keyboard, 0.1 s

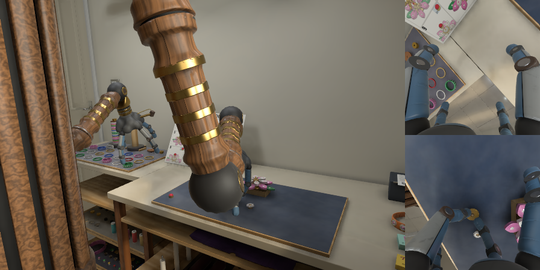R 91 430 921, 0 100 0, 100 0 -3, 15, tips 0 -18 179, 138 0 164, 1 17 179, -138 0 163. L -309 326 1263, 19 94 28, 83 0 -55, 195, tips 0 110 179, 110 0 179, 0 -110 179, -110 0 179. Base. Camera 470, -1 21 98, 100 4 0

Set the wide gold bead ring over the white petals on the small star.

R> x15 index -1 0 1 ring 1 0 1
